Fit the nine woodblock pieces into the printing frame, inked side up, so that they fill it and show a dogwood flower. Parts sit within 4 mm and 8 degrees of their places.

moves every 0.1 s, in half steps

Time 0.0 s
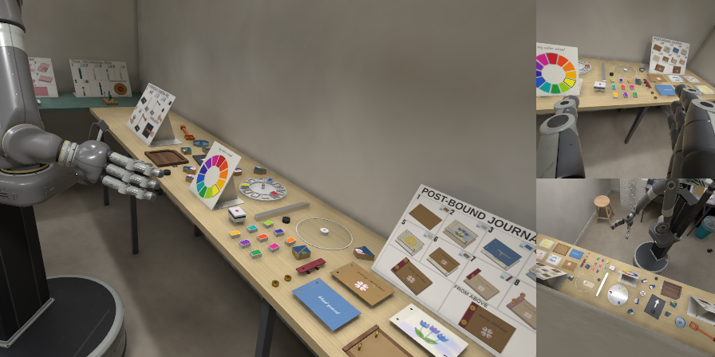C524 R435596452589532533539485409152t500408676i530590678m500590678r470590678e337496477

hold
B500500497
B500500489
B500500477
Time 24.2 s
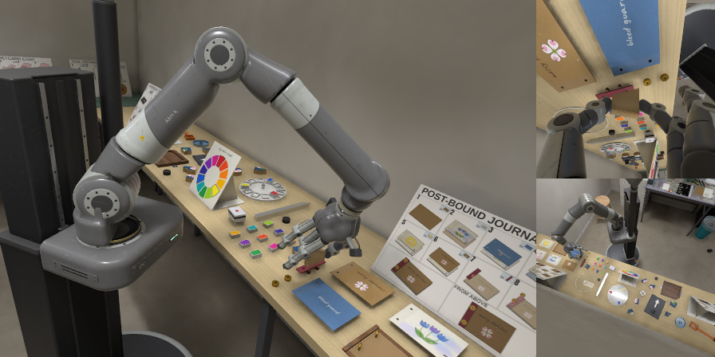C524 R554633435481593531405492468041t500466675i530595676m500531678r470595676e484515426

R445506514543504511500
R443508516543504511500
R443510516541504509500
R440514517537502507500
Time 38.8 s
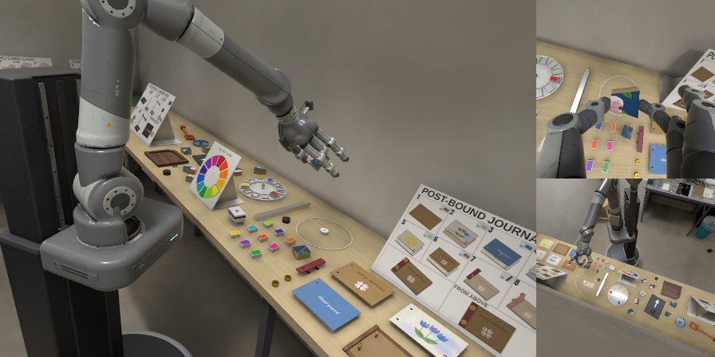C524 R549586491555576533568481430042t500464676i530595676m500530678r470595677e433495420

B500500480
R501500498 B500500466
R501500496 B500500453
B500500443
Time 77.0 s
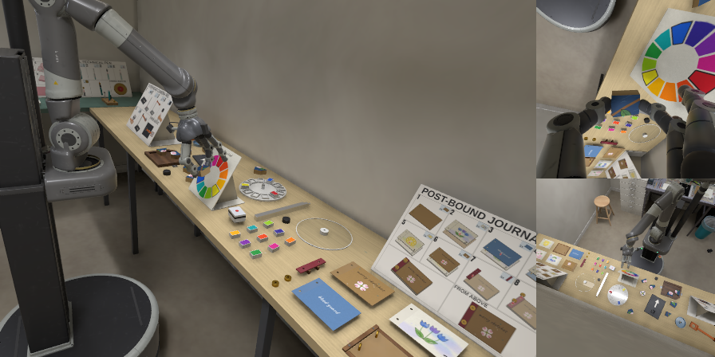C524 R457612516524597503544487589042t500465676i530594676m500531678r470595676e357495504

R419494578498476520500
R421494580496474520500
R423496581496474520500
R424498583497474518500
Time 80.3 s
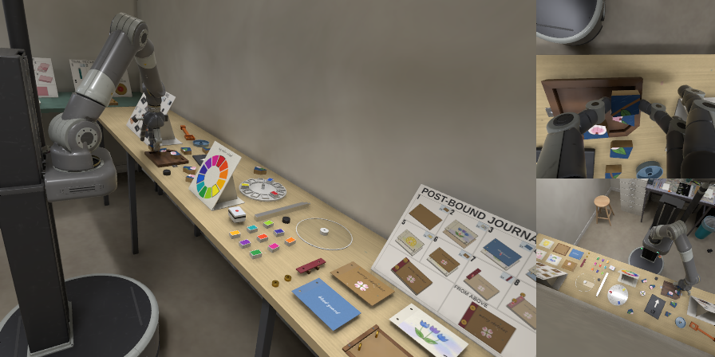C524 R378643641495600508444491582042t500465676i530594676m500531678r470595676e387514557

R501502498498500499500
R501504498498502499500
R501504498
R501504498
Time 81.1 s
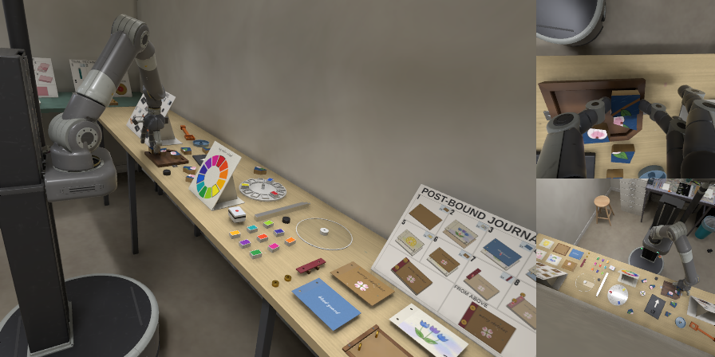C524 R378646640496600507444492583042t500465676i530594676m500531678r470595676e387515558

R502508501
R502510501
R499510502
R497510501
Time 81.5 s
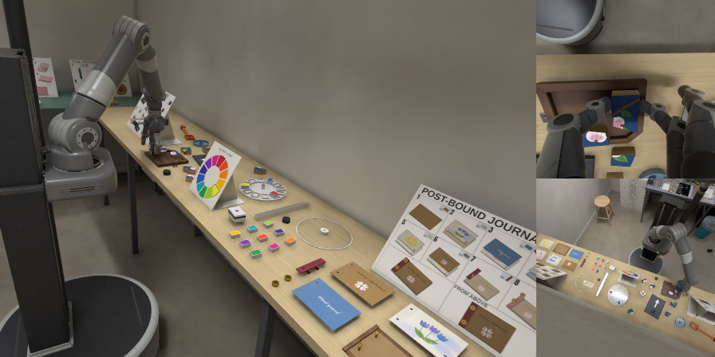C524 R378648641496600507444492583042t500465676i530594676m500531678r470595676e388516559

R498508499
hold
R500502500
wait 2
Rt500507498m500489497
Rt500502499m500496499
Rt500499500m500501500
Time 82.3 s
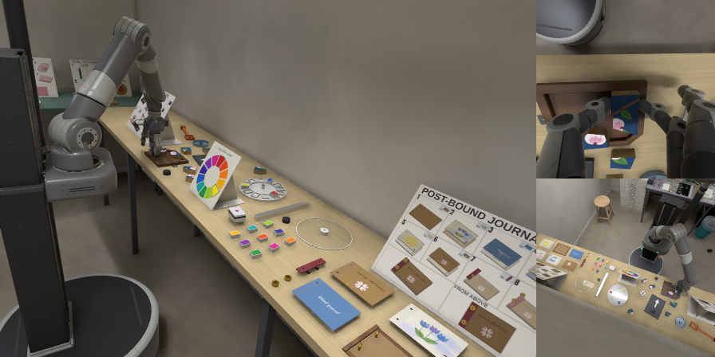C524 R378649641496600507444491583044t500464676i530594676m500531678r470595676e388517560

Rt500498500m500502500
Rt500497500m500504500
Rt500497500m500504500
Rt500497500
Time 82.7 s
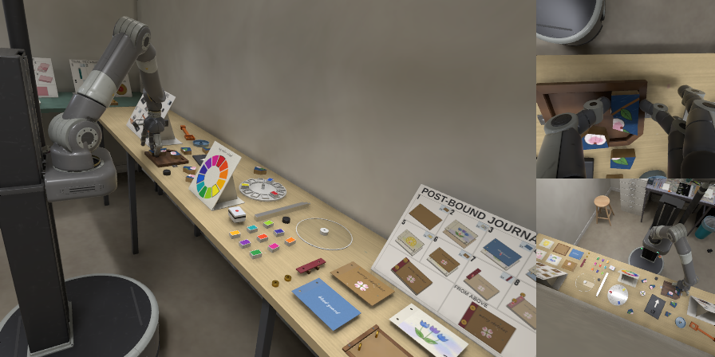C524 R378649641496600507444492583049t500462676i530594676m500534678r470595676e388517560

Rt500499500m500503500
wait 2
Rm500499500
Rm500499500
hold
R500498500t500496500i500509496m500505500r500508496
R500490500t500492500i500519490m500509500r500517491
R500480500i500520488r500517491
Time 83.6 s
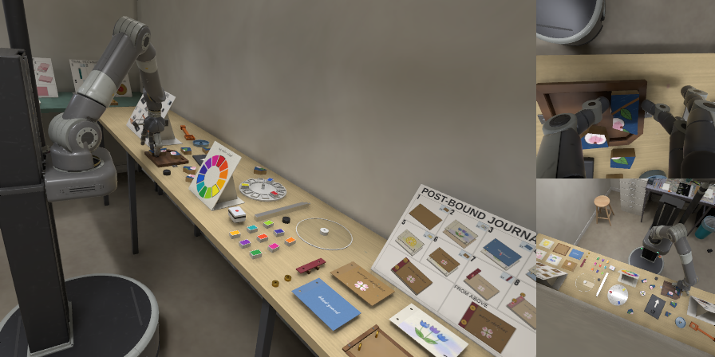C524 R378649641496600507444492583055t500460676i530598675m500538678r470598674e388516560

R501466498500498500500i500516489r500516490
R506456494502494501500i500513490r500514489
R530450478508484496500i500510492r500511491
R555454458513476492500i500507494r500508493
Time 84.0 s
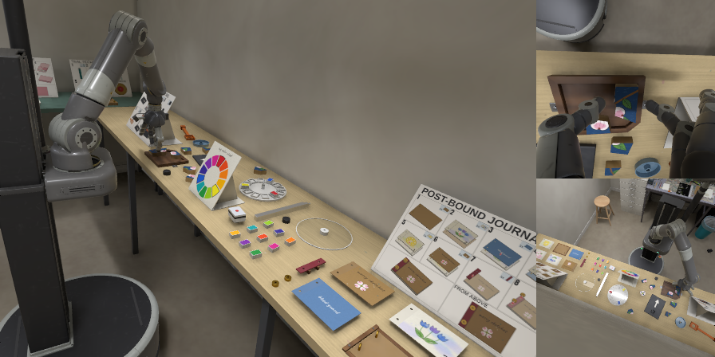C524 R381639639496599510439490579068t500453676i530621660m500545678r470620661e387512553

R570466449518468489500
R574478445517464486500
R575484446509462484500i500501499
R575486446503460484500
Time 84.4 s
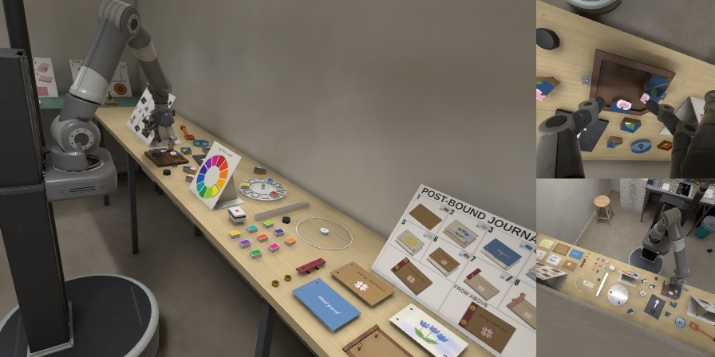C524 R397633627502598521419489558068t500453676i530624657m500545678r470624657e387504536

R575488446495460488500
R577488448490460491500
R579490449485460495500
R579490449479462500500
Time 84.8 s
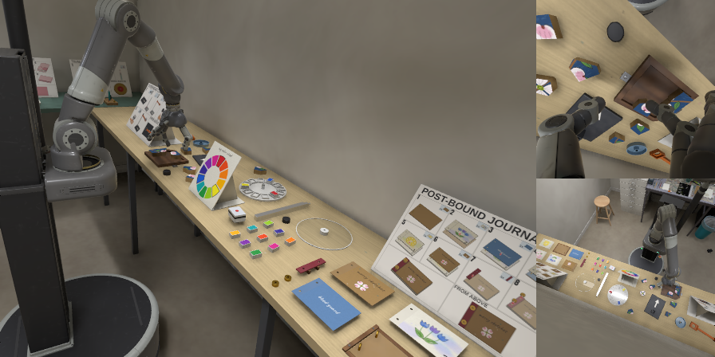C524 R413631615503599516405498530068t500453676i530624657m500545678r470624657e391503528

R576496452477466506500
R568504456481470509500
R552518466485476508500
R537532476490484505500
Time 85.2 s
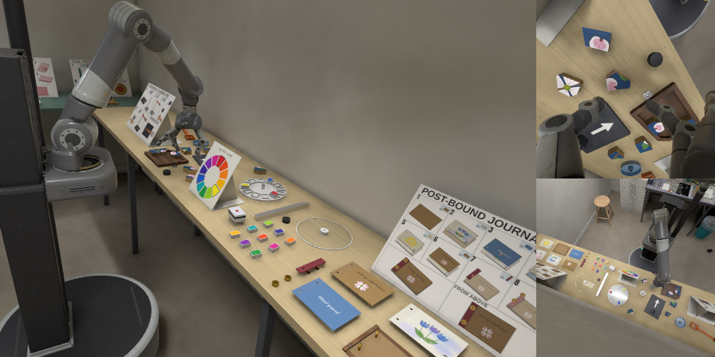C524 R428632606496600503400495507068t500453676i530624657m500545678r470624657e401507527

R518532489493492502500
R505522497
R500512500
R500506500501500498500
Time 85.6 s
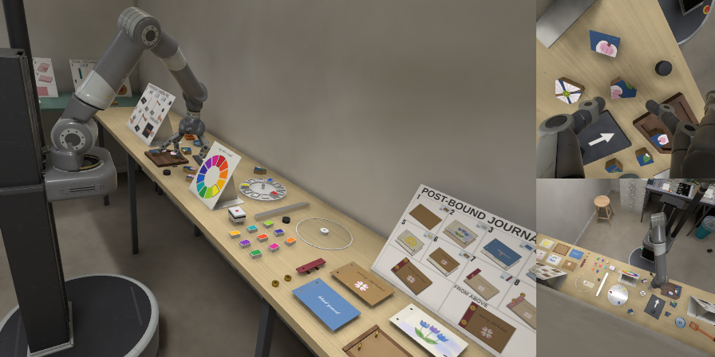C524 R430637604494600500400494504068t500453676i530624657m500545678r470624657e405510529

hold
hold
hold
hold
R500506500
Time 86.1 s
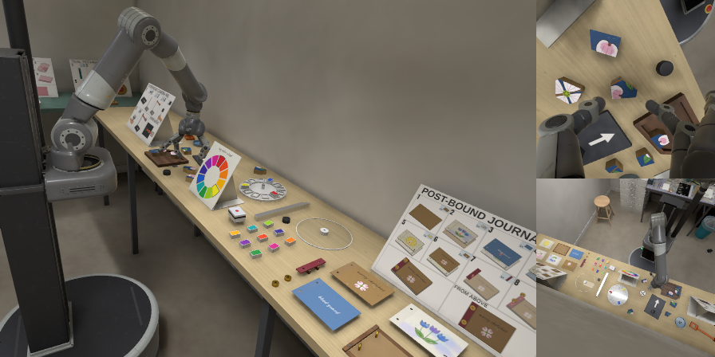C524 R430637604495600500400495504068t500453676i530624657m500545678r470624657e405510529

R498516499
R498528499
R500534500
R500538500
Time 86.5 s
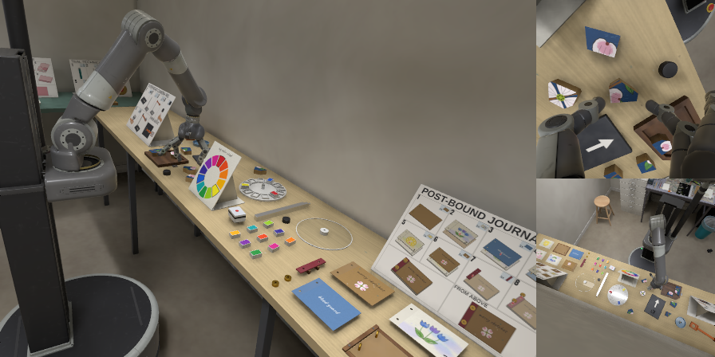C524 R430642604495600500400495504068t500453676i530624657m500545678r470624657e408512531

R500538500500502500500
R501532498
R500524500
R498516499
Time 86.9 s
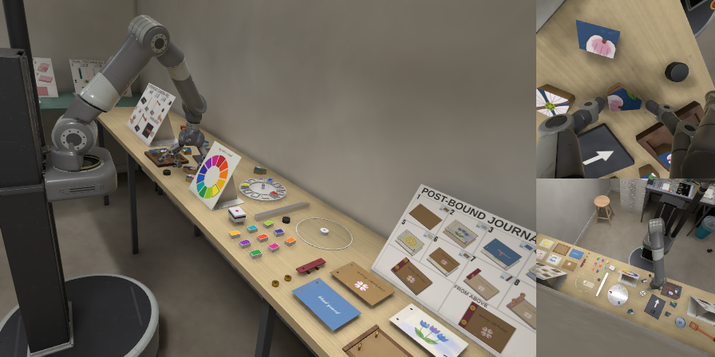C524 R430650604495600500400495505068t500453676i530624657m500545678r470624657e411515534

R500510500
hold
hold
hold
Rt500508500m500492500
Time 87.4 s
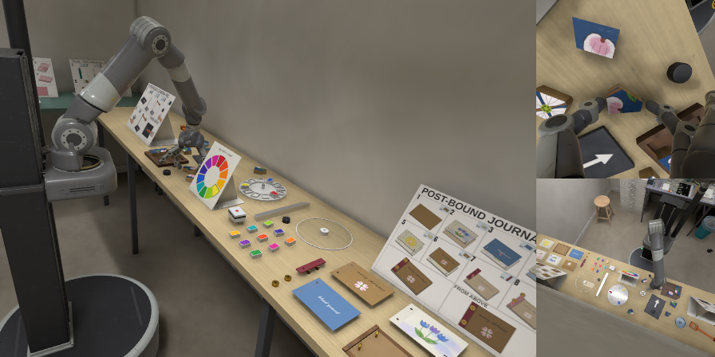C524 R430651604495600500400495505068t500453676i530624657m500545678r470624657e412515535

Rt500512500m500488500
Rt500512500m500488500
Rt500512500m500488500
Rt500501499i500500501m500496499
Rt500504499i500496503m500491498r500496504
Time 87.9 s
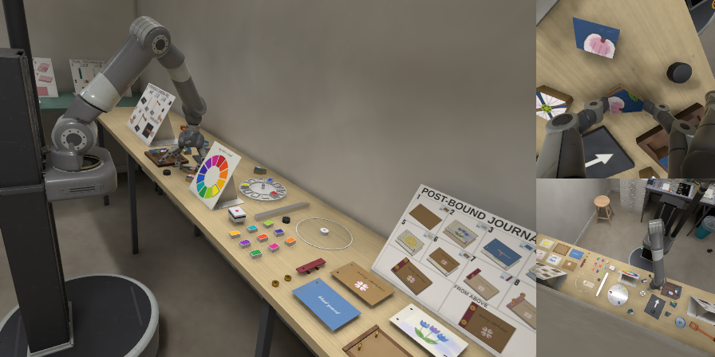C524 R430651604495600500400495505053t500462677i530625657m500538679r470624657e412515534

Rt500507498i500493506m500485496r500493506
Ri500493506r500493506
Rt500510498i500492506m500485497r500492506
Ri500492506r500492506
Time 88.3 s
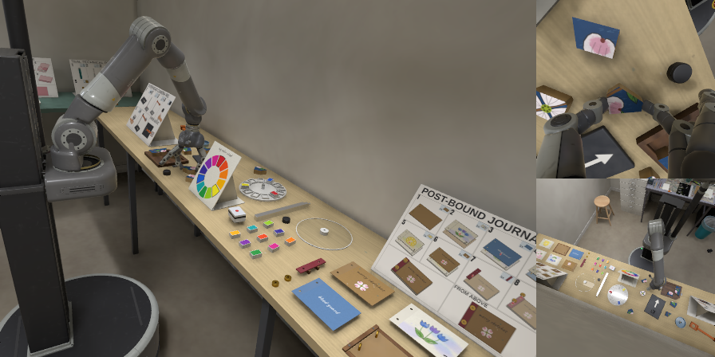C524 R430651604495600500400495505052t500461676i530617663m500536678r470617663e412515535

Ri500492506r500492506
Ri500492505r500492505
Ri500492505r500492505
R500496500i500492505r500492505
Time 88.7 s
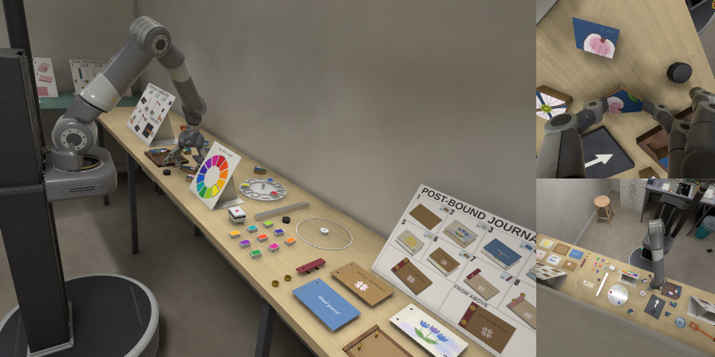C524 R430651604495600500400495505052t500461676i530607670m500536678r470607670e412515535

R500488500i500492505r500492505
R500476500i500492504r500493504
R500468500500504500500
R498466499503514499500
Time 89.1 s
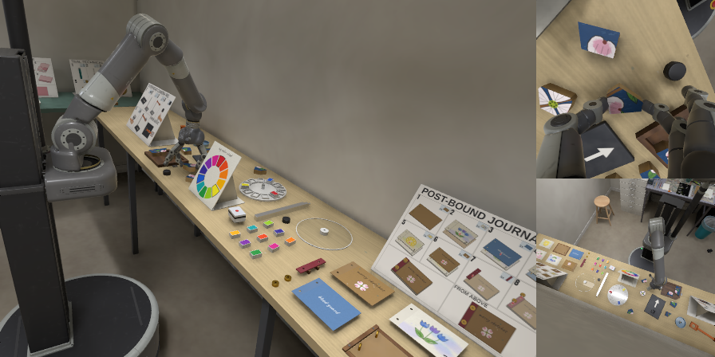C524 R430646604495600500400495506052t500461676i530598675m500536678r470599675e409513533

R495472503506528495500i500496502r500498501
R492478504509538492500
R489484507511544493500
R486488506513544493500
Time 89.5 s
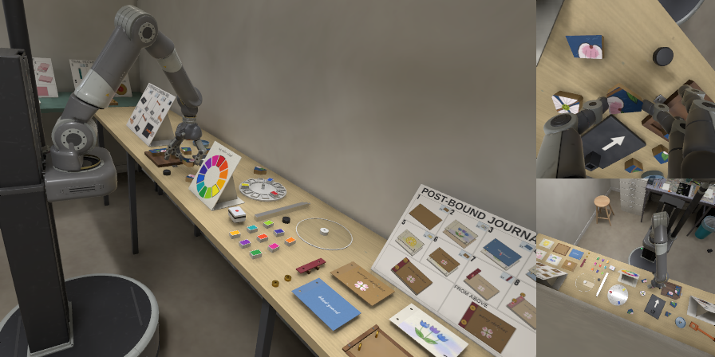C524 R429642605500600506404498528052t500461676i530595676m500536678r470598675e402508530

R486490506514544494500
R485490508516544495500
R487492508518544495500
R487494508518544497500
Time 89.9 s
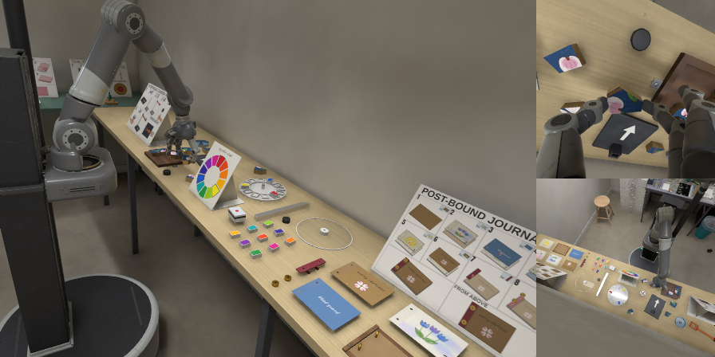C524 R426640607509598517422496562052t500461676i530594677m500536678r470598675e392503529

R486496506516544501500
R487496507518542502500
R487496507520542504500
R487496507519542506500
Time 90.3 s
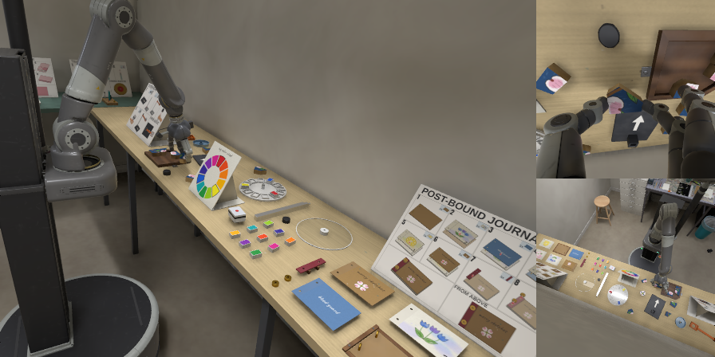C524 R423639609515595527446485583052t500461676i530594677m500536678r470598676e385501528

R487496507519544506500
R487496507519542508500
R485496508518542510500
R487498507517542512500
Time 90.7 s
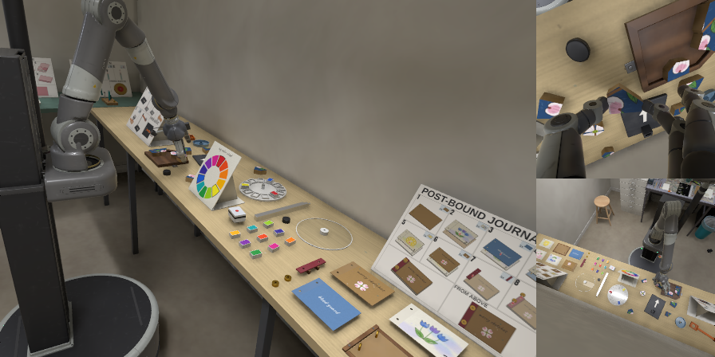C524 R420638611519592534477470593052t500461676i530594677m500536678r470598676e379500528

R489498509519542514500
R489498507516542515500
R489496507516540515500
R487496508516540517500
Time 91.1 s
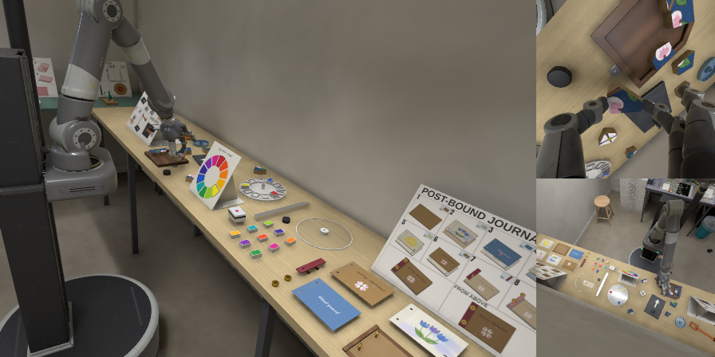C524 R418637613521589539511458590052t500461676i530594677m500536678r470598676e376499529

R487498507513542519500
R489498507511540518500
R489496509511540520500
R489496509511542520500
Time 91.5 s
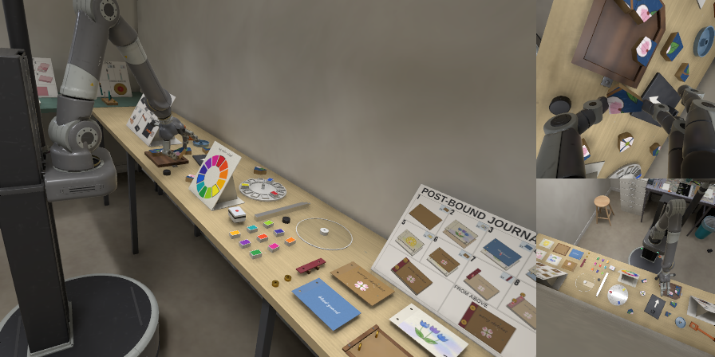C524 R415637614521589541545454577052t500461676i530594677m500536678r470598676e373499529

R489498509508542521500
R487498508506540521500
R489498507506540523500
R489496509504540522500
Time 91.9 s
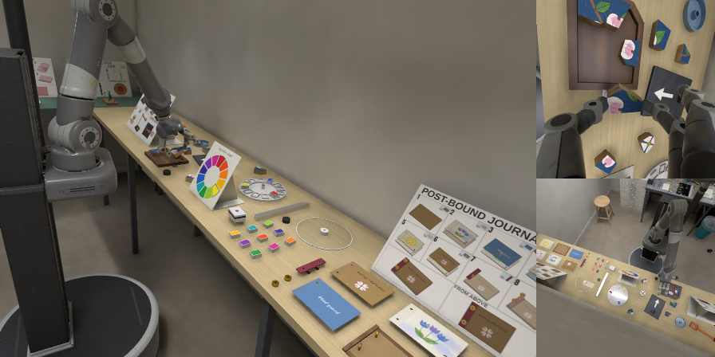C524 R413636616519590539574460555052t500461676i530594677m500536678r470598676e372499531

R488496511502542521500
R488498511502542521500
R489498509500542521500
R489498509496542520500
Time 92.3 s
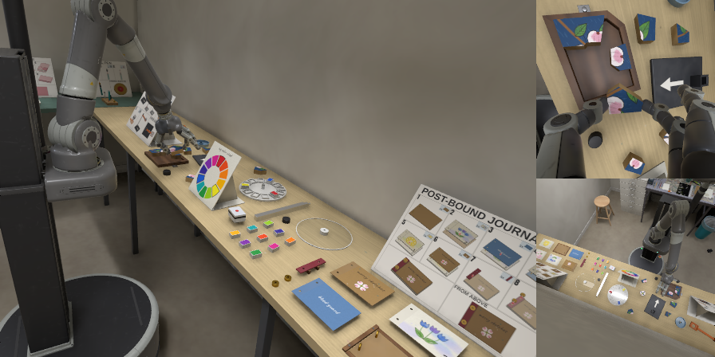C524 R410636618516592535593474527052t500461676i530594677m500536678r470598676e370500533

R488498511494542519500
R488498511494542519500
R488496511492542519500
R488498511490542518500
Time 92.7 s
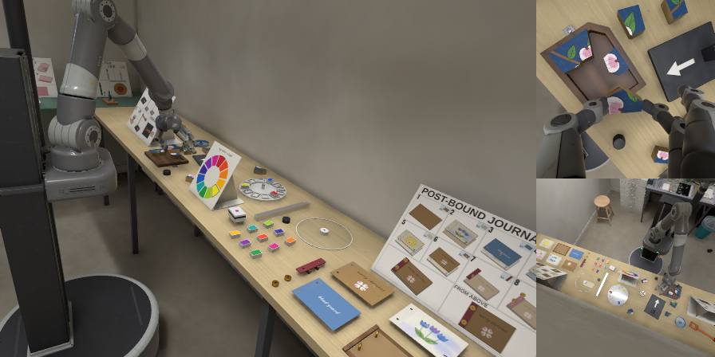C524 R408635620512596527599487499052t500461676i530594677m500536678r470598676e368501538

R488500513489542515500
R488500513488542513500
R488500513488544513500
R488504513486544510500
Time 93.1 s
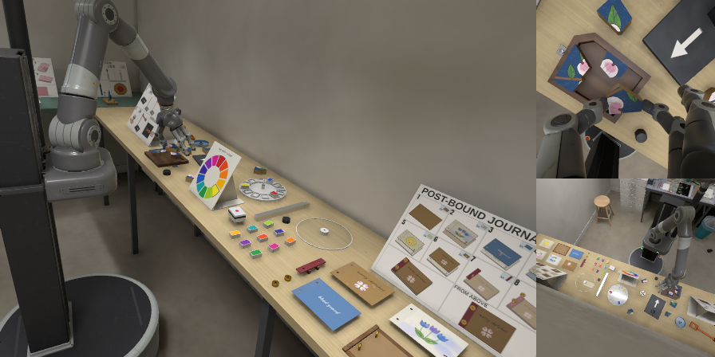C524 R404635623507599513593498463052t500461676i530594677m500536678r470598676e366504545

R488506513485544508500
R488508513486542506500
R491512510487540507500
R494516505491534503500
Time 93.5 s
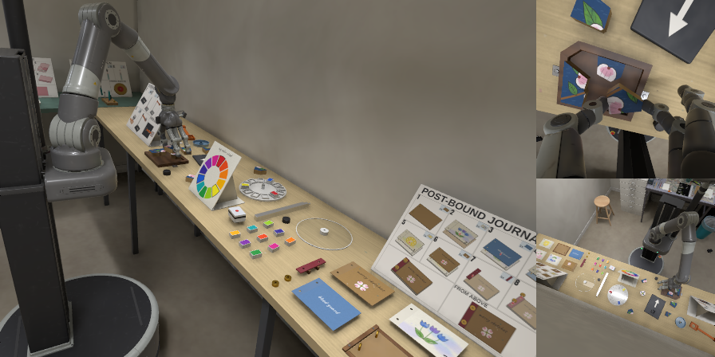C524 R402637625504600501576497435052t500461676i530594677m500536678r470598676e364508554

R497518503493526502500
R497518501496516501500
R500518500
R500514500
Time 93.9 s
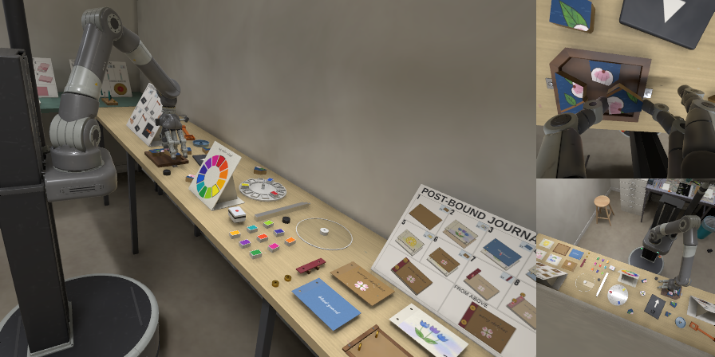C524 R401641626503600496567495426052t500461676i530594677m500536678r470598676e363511559

R501508498
hold
hold
hold
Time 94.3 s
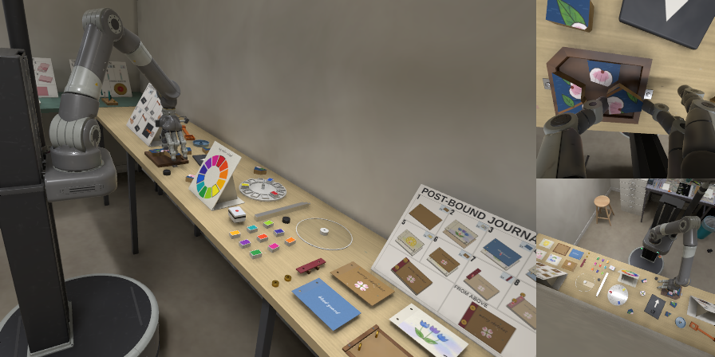C524 R401642625503600497567495426052t500461676i530594677m500536678r470598676e363511560

hold
R500502500502502501500
R498504499503502499500
R499506497
R500508500
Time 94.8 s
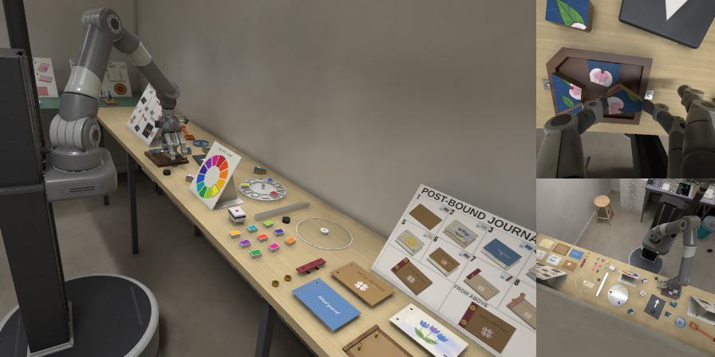C524 R401643625503600498566496425052t500461676i530594677m500536678r470598676e363511559

R500510500
R500510500
R498510499
R497510501
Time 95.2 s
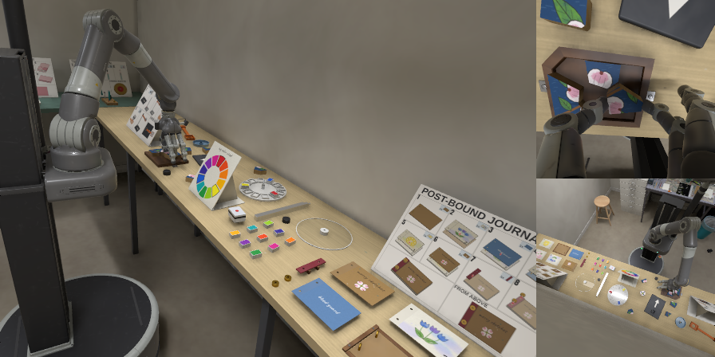C524 R401645625504600498566496425052t500461676i530594677m500536678r470598676e363512561

R497510503
R499510502
R502510501
R504506499
